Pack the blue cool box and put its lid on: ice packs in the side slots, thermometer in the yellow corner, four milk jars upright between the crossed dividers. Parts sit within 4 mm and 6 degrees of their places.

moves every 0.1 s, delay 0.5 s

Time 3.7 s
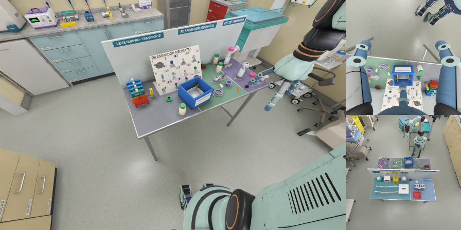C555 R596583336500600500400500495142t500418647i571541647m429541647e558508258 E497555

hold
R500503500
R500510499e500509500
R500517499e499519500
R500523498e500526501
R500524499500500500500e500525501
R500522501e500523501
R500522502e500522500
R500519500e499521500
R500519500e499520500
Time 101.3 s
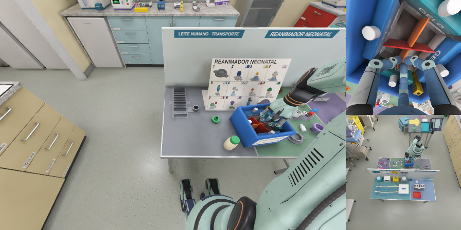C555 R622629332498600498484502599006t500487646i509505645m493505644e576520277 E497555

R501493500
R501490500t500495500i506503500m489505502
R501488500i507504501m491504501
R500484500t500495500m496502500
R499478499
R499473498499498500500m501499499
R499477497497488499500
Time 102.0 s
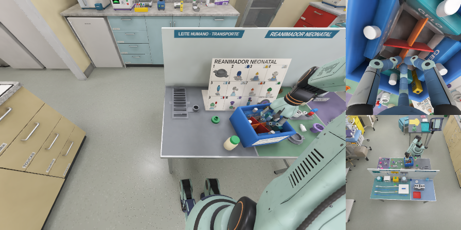C555 R623627332498600498484502599009t500487646i509505645m489507647e575519276 E497555

R497485495496476498500
R495490491494468498500i501500500
R494491487493464498500
R493493487492463499500t500504499i494497498m505497498
R494496488491465500500t500502500i498499500m502499500
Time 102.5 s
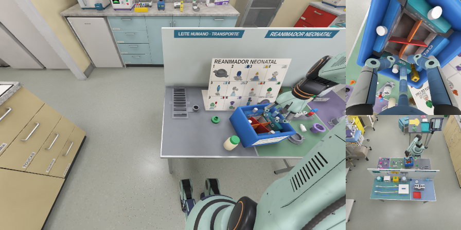C555 R623616331498600497481503598022t500481646i516509646m483510647e572516272 E497555

R496500491493472500500t500505498i493496497m507496497
R497503494495481500500t500499501i501501501m499501501
R498503497497490500500t500504499i495497498m505497498
Rt500497502i503502502m497502502
Rt500499501
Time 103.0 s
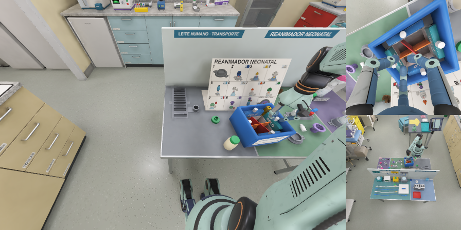C555 R620611325506599486427514567017t500483646i514508646m486508645e568514269 E497555

Rm497502502
R500502500
R500512500
R500522499
R500527499
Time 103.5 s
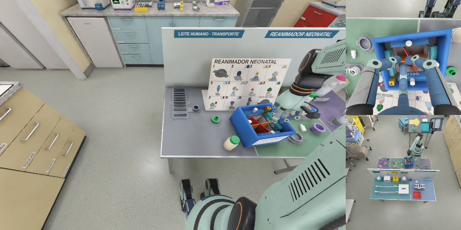C555 R619611323510598482413518546013t500484646i512507646m488507645e567514269 E497555

R500526499
R500522499
R500517500
R500515500
R500513500
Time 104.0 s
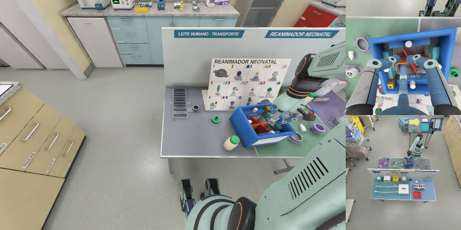C555 R619618322510598482413518547017t500484647i514508647m486508647e568515271 E497555

R500508500
hold
Rt500505500i496497500m503499501
hold
Rt500505500i495497500m502500501
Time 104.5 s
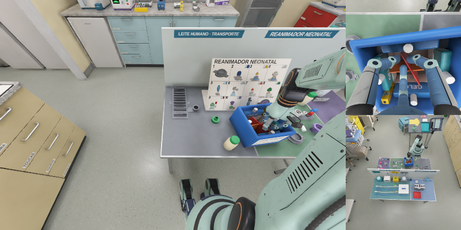C555 R619628322510598482413518547017t500484647i514508647m486508647e571518275 E497555

Rt500505500i495497500m503500501
Rt500505500i499500500m503500501
Rt500501500m504500501
Rt500502499i496498498m501501500
Rt500507497i489494495m506498496
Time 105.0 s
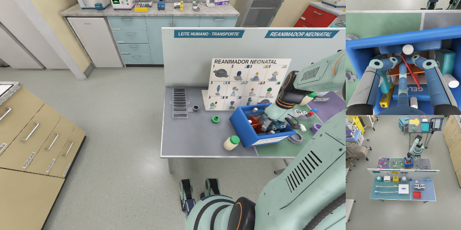C555 R619629322510598483413517547007t500488647i511506647m491503645e571518275 E497555

Rt500511494i484491491m512494491
Ri486492492
Rt500509495m511495493
hold
hold
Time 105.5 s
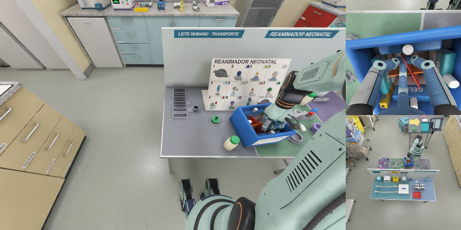C555 R619629322510598482413518547004t500491647i511506647m493503647e571518275 E497555

R499500500500507499500
R497499500500514499500
R495499500500518500500
R494499500500520500500
R495500500500519500500
R496500500499515500500
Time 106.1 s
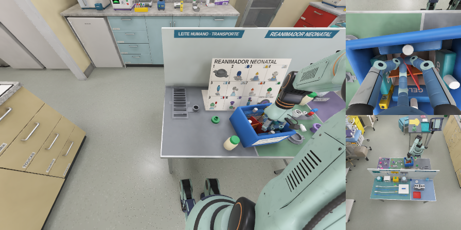C555 R619630322510598482414518548000t500492646i509505647m494503646e571518276 E497555

R498500500499508500500
R499500500500503500500
Rt500510495i485492491m512494493
Rt500509495i487493492m510495494
hold
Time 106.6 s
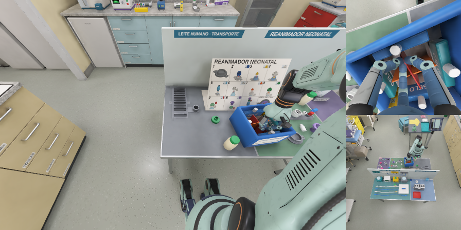C555 R616629322504598479435519573000t500492646i509505647m494502646e572519277 E497555

Rt500505497i491495495m506497496
Rt500499499i498499498m499502499
Rt500494500i503502500m495504501
Rt500494500m494505501
Rt500495501i503502500m494505502
Ri501501500m497502501
Rt500500501m499500500
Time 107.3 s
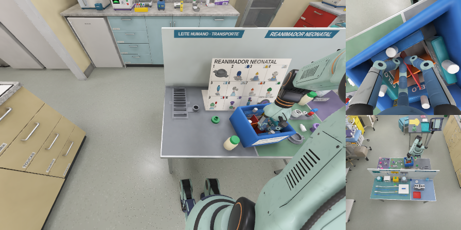C555 R616629322503598478438519576001t500492646i509505647m493502646e572519277 E497555

Rt500501500m501500500
hold
hold
R500498501
R501497501t500496500i503502500m497502500
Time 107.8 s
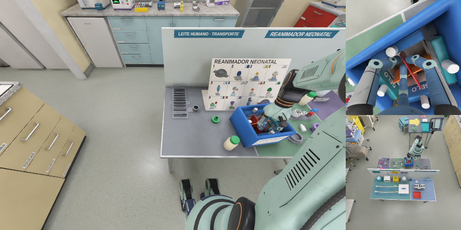C555 R616629322503598479438519576013t500486647i512507647m487507647e572519277 E497555

R500495500
R500492500t500496500i504502500m496502500
R500487500
R500483500t500495500i505502500m495502500
R497477500t500484500i514508500m486508500
R491472501501500499500t500483500i515509500m485509500
R474470503503503497500
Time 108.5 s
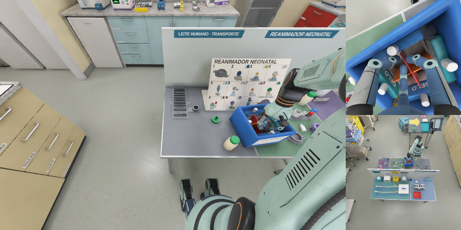C555 R616628322503598478438519576019t500483647i515509647m486509647e571518276 E497555

R458472504505506495500
R447474505506508494500
R445478506506508495500
R456485505504506497500
R468490504503504498500
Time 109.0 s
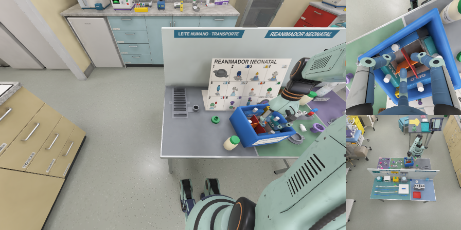C555 R613616323505598480439519577051t500466647i528516647m472517647e565514269 E497555

R484495503502502499500
hold
R500500500
hold
hold
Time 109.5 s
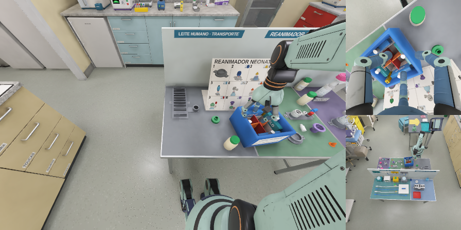C555 R588604325512599488451516585058t500464647i532519647m468519647e555508255 E497555

B497498505
B492495513
B486491523
B481487531
B475483540
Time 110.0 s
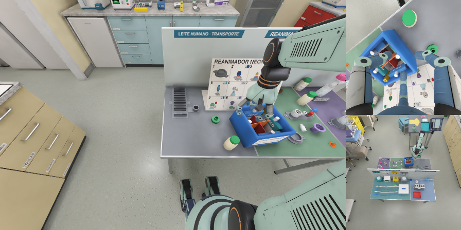C555 R585603326512599489452515586058t500464647i532519647m468519647e555508255 E497555

B471480548
B466476556
B463473562
B460471569
B458469573
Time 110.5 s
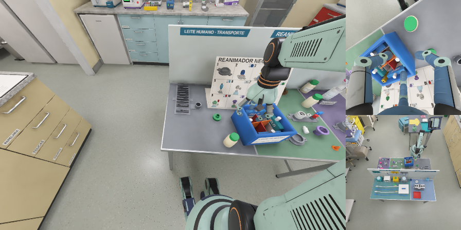C555 R585603326513599489452516586058t500464647i532519647m468519647e555508254 E497555

B455467576
B453465580
B453465581
B453465580
B453465580
